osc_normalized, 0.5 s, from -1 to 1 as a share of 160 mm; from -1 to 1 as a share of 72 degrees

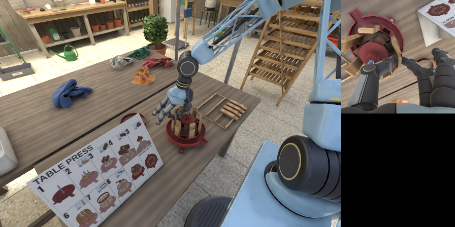R 560 -79 185, 9 12 -99, 54 83 15, 2, tips 0 -12 175, 30 95 176, 0 13 177, -30 102 174. Camera 219 372 744, 46 -55 -70, -76 -65 2

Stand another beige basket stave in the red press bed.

[0.006, 0.005, -0.064, -0.019, 0.019, 0.000, 1.00, 0.000, 0.000, 0.000, 0.000, 0.000, 0.000, 0.000, 0.000, 0.000, 0.000, 0.000, 0.000]
